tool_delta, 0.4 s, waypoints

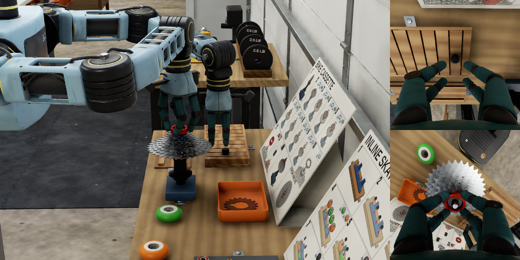R -45 514 1407, 0 100 0, -58 0 81, 18, tips 19 -17 130, 19 18 130, -19 17 130, -19 -17 130. L 51 611 1580, 0 100 0, -1 0 -100, 30, tips 19 23 131, 19 -23 131, -19 -23 131, -19 23 131. Base. Camera 682, -1 35 94, 100 2 0

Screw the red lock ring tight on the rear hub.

R501500500500500582485t500508498i500488496m500487495r500512496 L500501500500500500499t500500500i500500500m500499500r500500500 B500500500
